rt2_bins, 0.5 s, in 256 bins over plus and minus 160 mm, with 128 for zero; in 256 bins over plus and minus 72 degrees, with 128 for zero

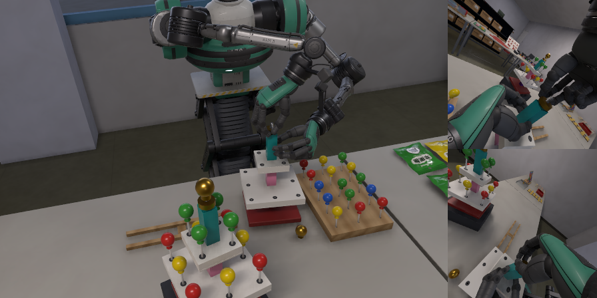R 513 -10 279, 1 -1 -100, 1 -100 1, 1, tips 23 45 119, 23 60 124, 6 64 124, -10 41 56, -22 41 51. L 507 5 219, -5 -98 -21, -100 5 1, 21, tips 15 -25 124, 23 -60 125, 7 -62 124, -10 -43 56, -22 -42 51. Base. Camera 1255 -272 754, -82 15 -56, 21 98 -6

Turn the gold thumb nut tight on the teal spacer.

0 128 128 128 129 128 127 210 128 123 129 128 131 129 128 130 129 128 128 131 128 127 130 128 128 128 128 128 128 240 128 128 128 128 128 128 128 128 128 128 128 128 128 128 128 128 128 128
